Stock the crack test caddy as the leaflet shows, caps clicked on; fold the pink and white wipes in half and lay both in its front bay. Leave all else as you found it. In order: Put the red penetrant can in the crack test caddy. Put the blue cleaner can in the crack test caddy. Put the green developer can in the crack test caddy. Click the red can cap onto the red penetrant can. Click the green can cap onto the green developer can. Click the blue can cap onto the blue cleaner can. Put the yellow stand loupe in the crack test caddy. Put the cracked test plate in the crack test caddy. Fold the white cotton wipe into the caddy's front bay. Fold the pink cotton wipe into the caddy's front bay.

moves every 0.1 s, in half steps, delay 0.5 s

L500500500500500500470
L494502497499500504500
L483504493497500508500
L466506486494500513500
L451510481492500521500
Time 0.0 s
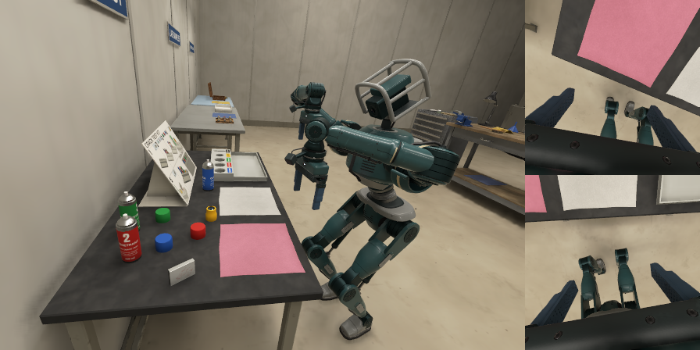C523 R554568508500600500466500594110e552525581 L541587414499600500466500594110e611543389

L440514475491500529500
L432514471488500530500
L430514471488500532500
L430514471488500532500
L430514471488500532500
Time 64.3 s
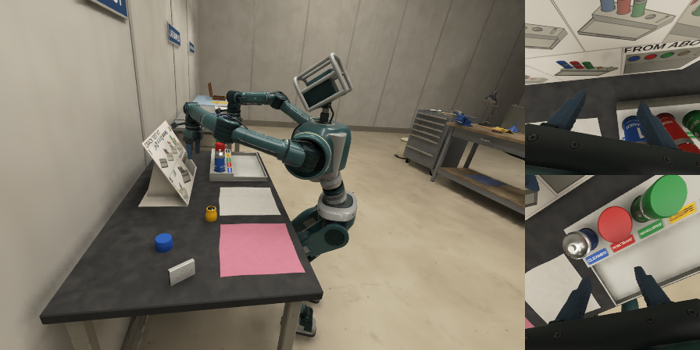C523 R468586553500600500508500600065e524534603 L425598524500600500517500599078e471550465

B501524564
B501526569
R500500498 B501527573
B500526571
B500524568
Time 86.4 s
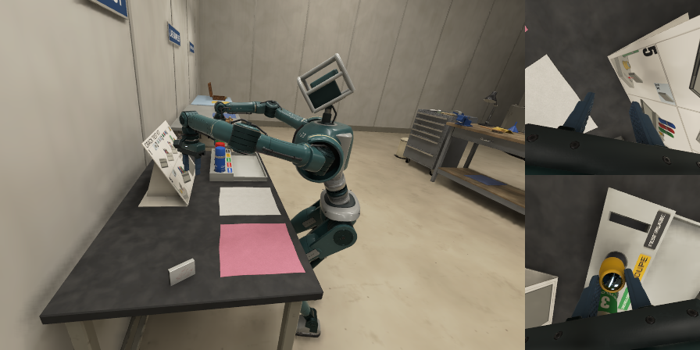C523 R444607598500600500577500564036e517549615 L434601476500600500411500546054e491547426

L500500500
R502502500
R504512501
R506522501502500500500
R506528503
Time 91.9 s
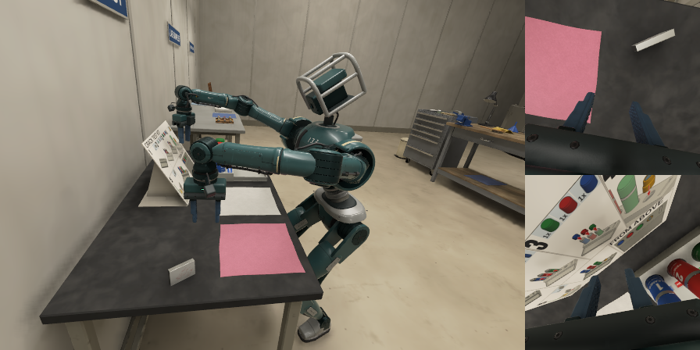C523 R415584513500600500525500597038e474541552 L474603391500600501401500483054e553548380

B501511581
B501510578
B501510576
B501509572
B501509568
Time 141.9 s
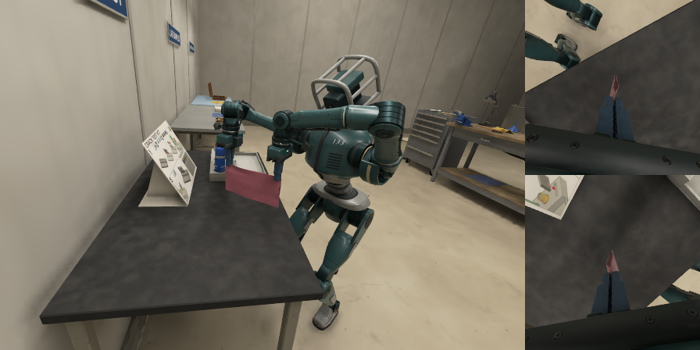C523 R473590477500600500551500586002e475545551 L521588449500600500450500414002e587522414

hold
hold
hold
B500500499
B499499494
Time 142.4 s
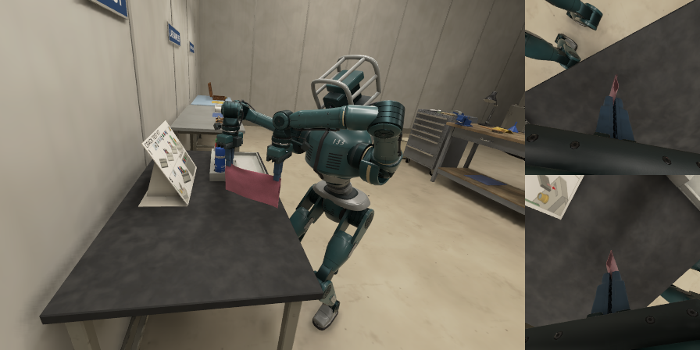C523 R474590477500600500551500586002e475545551 L521588450500600500450500413002e586522414

B499499485
B498498475
B497497464
B497496454
B496496446
B496496439
B495495432
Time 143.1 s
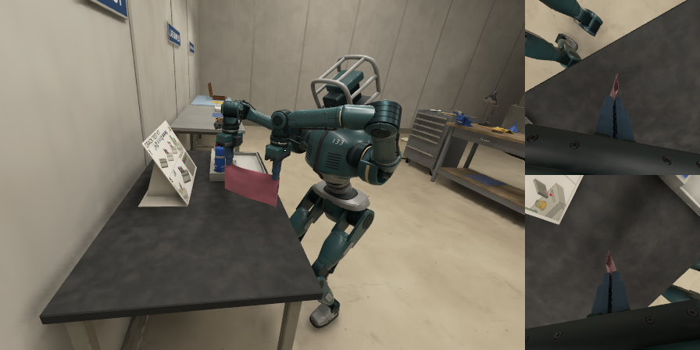C523 R472590483500600500554500584002e476545557 L518588453500600500447500415002e582522415

B495494427
B494494423
B494494422
B494494420
B494494421
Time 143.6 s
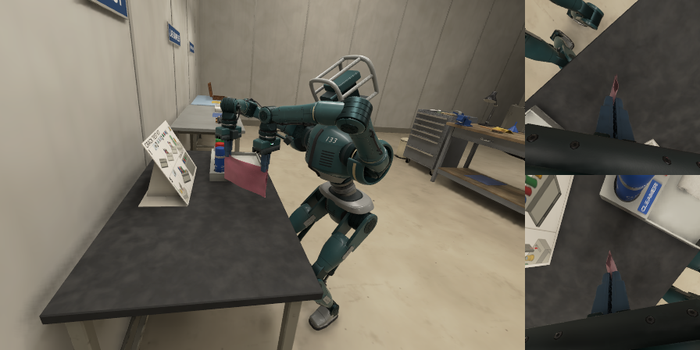C523 R468590512500600500571500571002e488545584 L507588474500600500430500429002e562522424

B494495423
B495495427
B495495433
B496495439
B496496446
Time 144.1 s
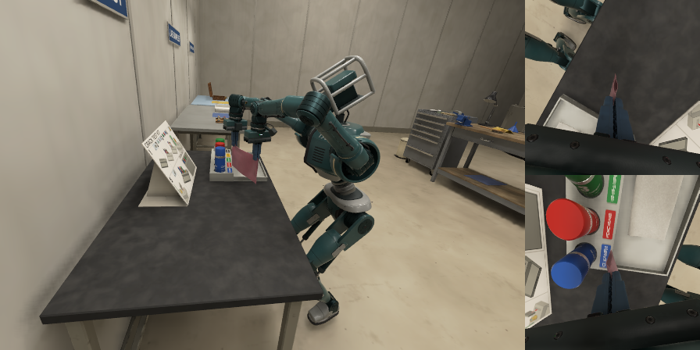C523 R473590555500600500588500547002e513545617 L499588507500600500412500452002e537522442

B497497455
B497497464
B498498474
B499499485
hold
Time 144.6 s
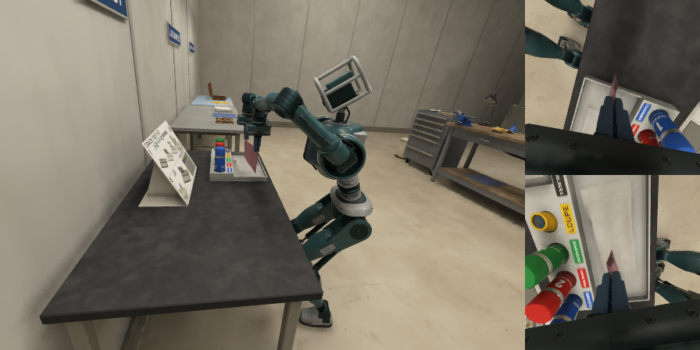C523 R487590587500600500597500524002e541545638 L501588534500600500403500475002e521522463

hold
hold
hold
hold
hold
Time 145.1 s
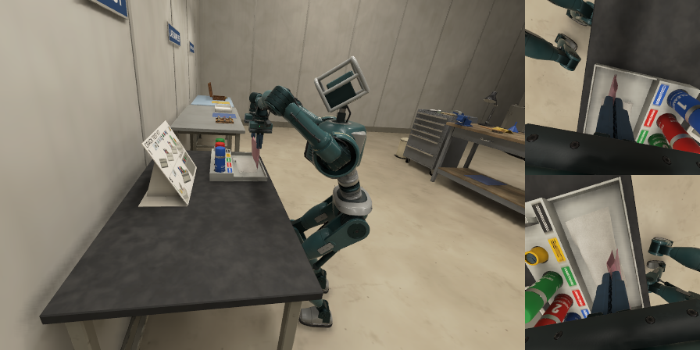C523 R494590597500600500599500515002e552545643 L503588543500600500401500484002e517522470

hold
hold
hold
hold
hold
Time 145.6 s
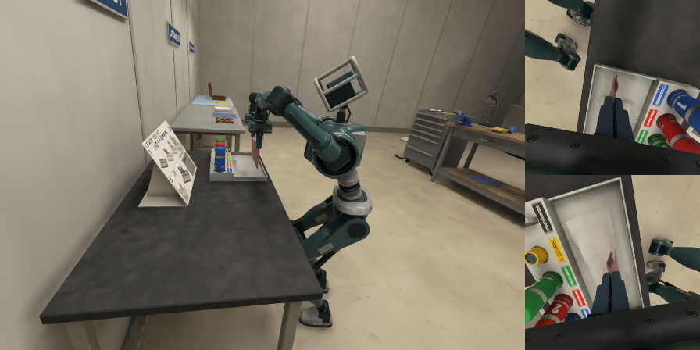C523 R494590597500600500599500515002e552545643 L503588543500600500401500483002e517522470

R483500503 L481500503
R462500507 L462500507
R439500513 L441502512
R426500515 L428502515
R422500516 L422502516
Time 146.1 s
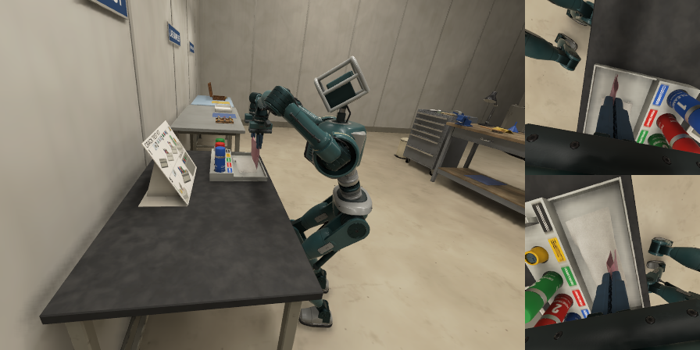C523 R494590597500600500599500515002e552545643 L503588543500600500401500483002e517522470

R426504515 L426506515
R445520512 L445522510
R466538508502500502500 L468538506
R487548506 L489546504
R502550502499500504500 L504550503499500504500e495510503
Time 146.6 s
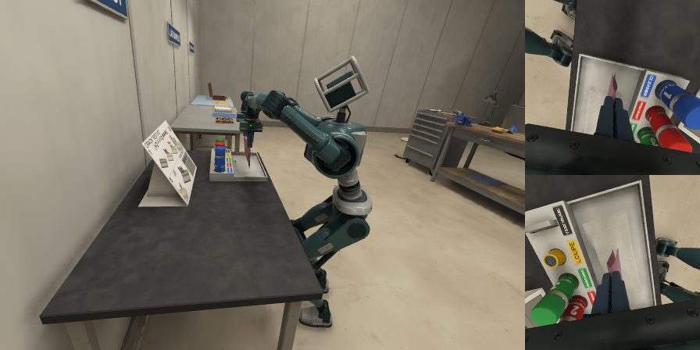C523 R478590600501600499599499515002e543546635 L487588546500600500401501483002e513528476

R510548502499500506500 L510548502499500506500e498504500
R514544503499500508500 L516542503501500508500
R518540503498500510500 L520540504500500510500
R524538504498500512500 L524538504498500512500
R528534505497500516500e537510541 L530534505497502514500
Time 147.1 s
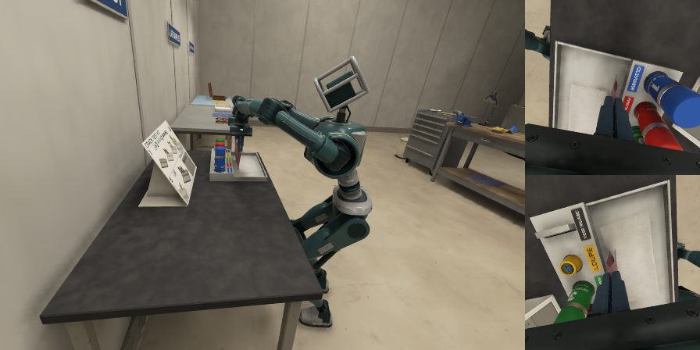C523 R470600602500600500599500515002e539551632 L479598548499600500401499483002e510534480

R531532506495500517500e545510545 L533532506497500518500
R533530506495500517500 L534530504497500518500
R533530506497500518500 L532528504497500518500
R531530506497500518500 L531528506497500518500
R531530506495500517500 L533528506497500518500
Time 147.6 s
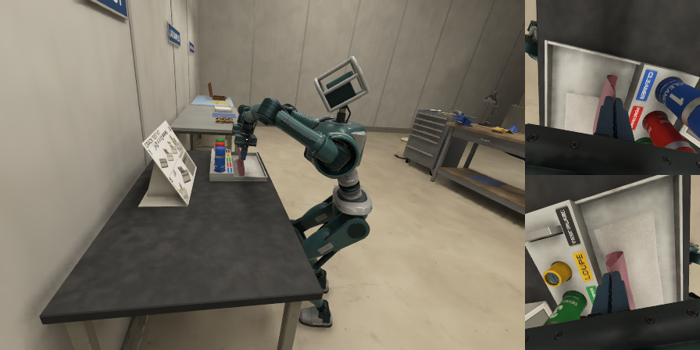C523 R476611603489599499598511516002e546555641 L485609549489599499402489484002e510533481

R533530506495500517500 L535530506497500518500e523480543
R531530506497500518500 L534530504497500518500
R531530506497500516500 L534528504497500518500
R532528504497500516500 L531528506497500518500
R530526505497500516500 L530526505497500516500e513506541
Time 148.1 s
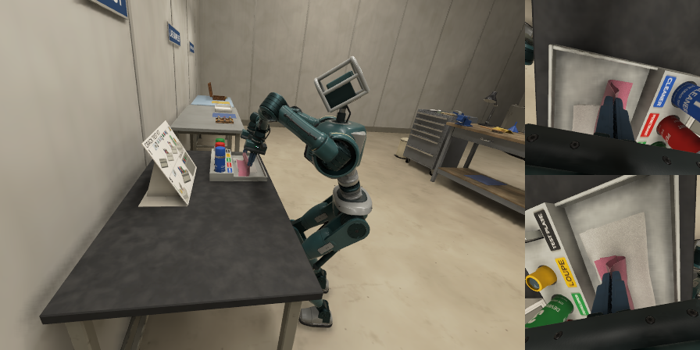C523 R484619605472596495595528515002e559560652 L494617551472596496405472484002e514528488

R524522504497500514500 L524522504497500514500e501518529
R514512503499500508500 L514512503499500508500e496514513
R504504501
L500500500
hold
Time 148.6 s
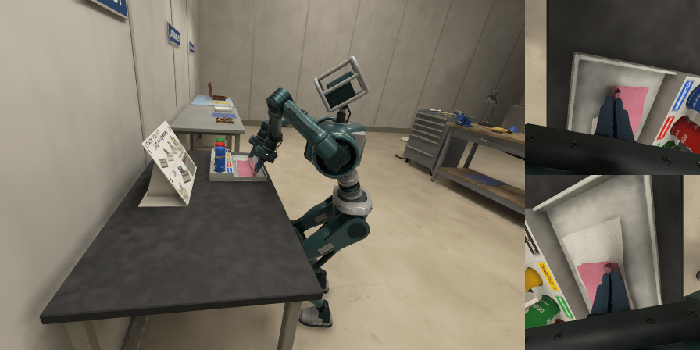C523 R493626606457590493589543514002e572565659 L502625552457590493411456485002e520526500

R500500500
hold
hold
R498500498 L500500498
hold
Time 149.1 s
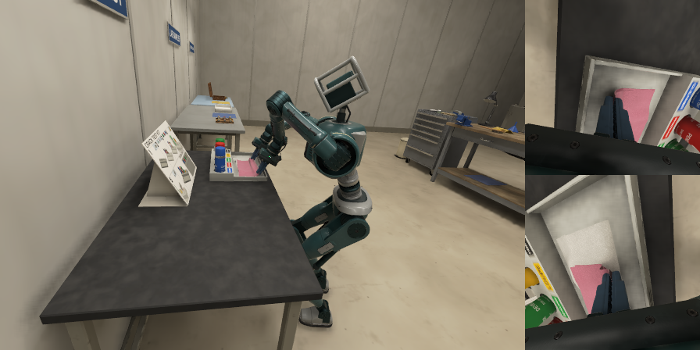C523 R495628606454589492588546514002e575566660 L504627552454588493413453485002e519528502

hold
hold
hold
R500500500500500500518 L498500500500500500518
hold
L500500500
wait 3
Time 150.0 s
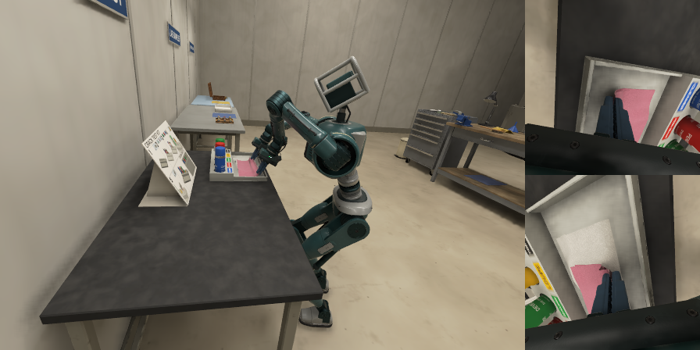C523 R495628606454589492588546514004e575566660 L504627552454588493413453485004e519528502

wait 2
R510484502 L506488501
R520464504 L514472503
R527446507500500498500 L524456504
R530436514501500494540 L530446501500500498540
R528434536503500484540 L533440488502500490540
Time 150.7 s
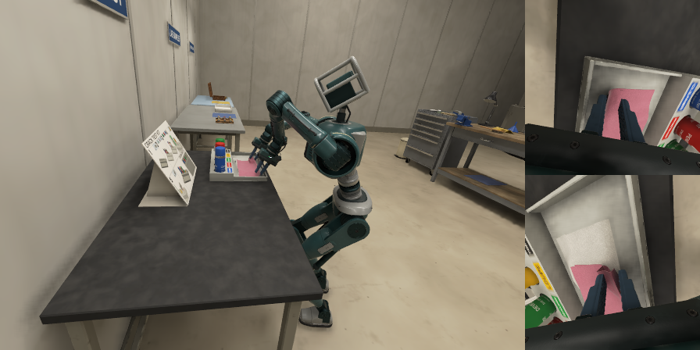C523 R494628606454589492587546514020e575566660 L504627552454588493413453485020e519528502

R522436555505500470540 L533440474504500480540
R515440562507500463539e489468494 L532446461503500474536
R513446563507500463500 L531452455504500468500
R511448563509502463500 L529454452504500466500
R510454559508500465500 L529458452504500466500
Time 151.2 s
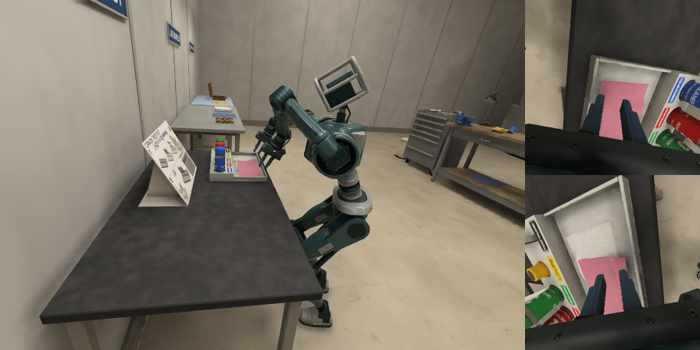C523 R501614610459591493590542514030e582563661 L511615552456590494412456485034e522521496

R508462546505500472500 L527460454504500468500
R506474532503500482500 L524464460503500472500
R503486515502500490500 L518470471504498478500
L512480480503498486500
L506492489499500492500
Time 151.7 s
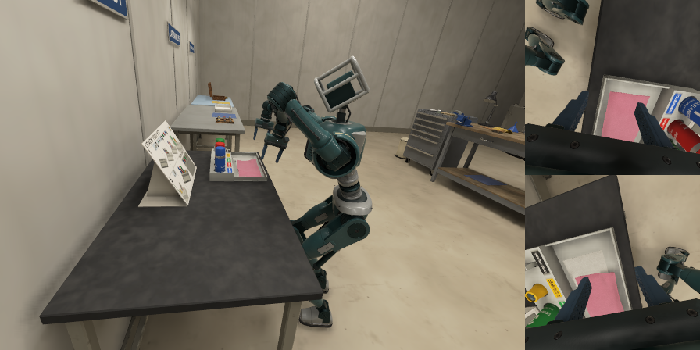C523 R505599627491600499598509515069e577556659 L519601540483598498403483484070e518520472

hold
hold
L500500500
hold
hold
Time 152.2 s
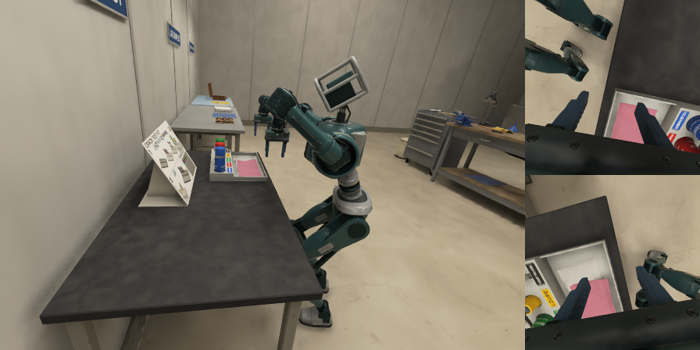C523 R506595631500600499599500515069e575554658 L523594532500600500401500483070e518523459

hold
hold
hold
R500500502
hold
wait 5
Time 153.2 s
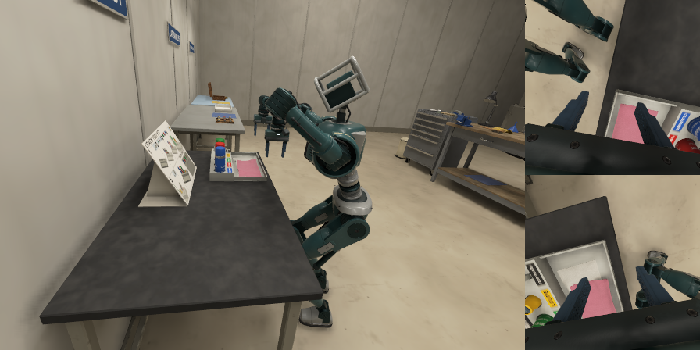C523 R506595631500600500599500515069e575554658 L523594532500600500401500484070e517523460

hold
hold
hold
hold
hold
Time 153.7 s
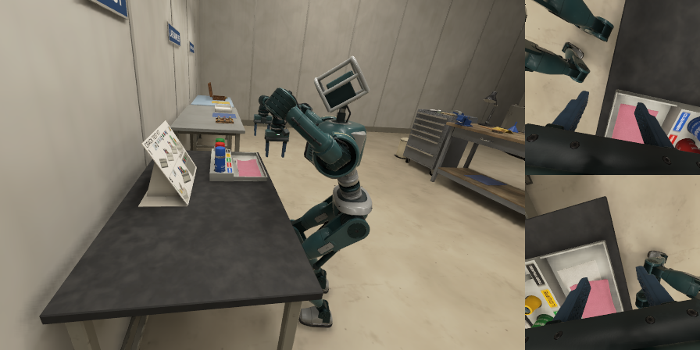C523 R506595631500600500599500515069e575554658 L523594532500600500401500484070e517523460

done
